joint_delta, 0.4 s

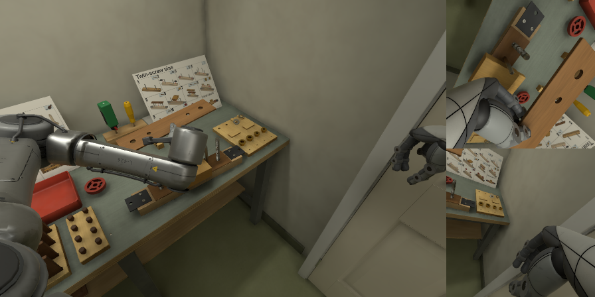R joints 57 77 -47 135 65 -71 53, 575 -239 1119, 0 0 -100, 94 35 0, 21, tips 15 32 135, 25 69 136, 6 69 135, -11 44 71. L joints 53 65 -74 132 18 -106 -66, 605 369 1061, 79 62 4, -2 -4 100, 1, tips 17 -41 134, 25 -59 135, 7 -57 136, -11 -47 60. Torso joints 765. Base. Head 20 41. Camera 134 29 1471, 70 26 -66, 34 -94 0

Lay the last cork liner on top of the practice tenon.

R500501500501500500500499t500499500i500500500r500500500 L488411464456466494520499t497487495i499506497m499507497r500500500 B500500500 E499500
